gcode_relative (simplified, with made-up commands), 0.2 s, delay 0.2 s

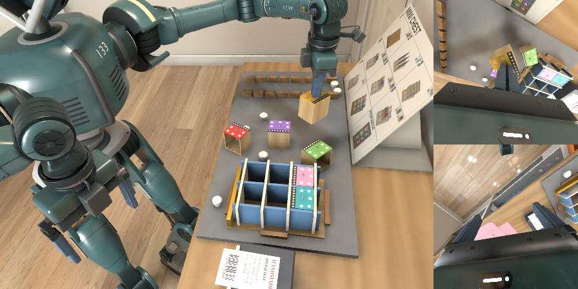R 373 -195 257, 0 0 -100, 0 100 0, 110. L 471 384 194, -3 -3 -100, 59 -81 1, 3. Base. Camera 749 -303 706, -50 54 -68, 79 60 -11

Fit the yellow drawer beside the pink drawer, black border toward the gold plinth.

T2 G91 G1 X0.2 Y-32.4 Z-0.2 A0.3 B0.7 C-21.9 S0.2
